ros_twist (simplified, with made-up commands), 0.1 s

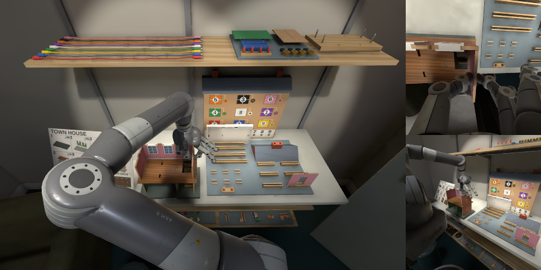R 546 18 233, -3 -12 -99, -30 -95 12, 0, tips 0 -10 175, 30 108 170, 0 12 177, -30 94 176. Base. Camera 18 133 890, 68 -21 -70, -30 -96 0

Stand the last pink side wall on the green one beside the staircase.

twist: {linear: {x: 0.000, y: 0.000, z: 0.006}, angular: {x: 0.00, y: 0.00, z: 0.00}}
gripper: {position: 0.000}
thumb: {thumb_x: 0.000, thumb_y: -0.110, thumb_z: 0.055}
index: {index_x: 0.000, index_y: 0.000, index_z: 0.000}
middle: {middle_x: 0.000, middle_y: 0.170, middle_z: 0.100}
ring: {ring_x: 0.000, ring_y: 0.000, ring_z: 0.000}
cmd_vel: {linear: {x: 0.000, y: 0.000}, angular: {z: 0.00}}
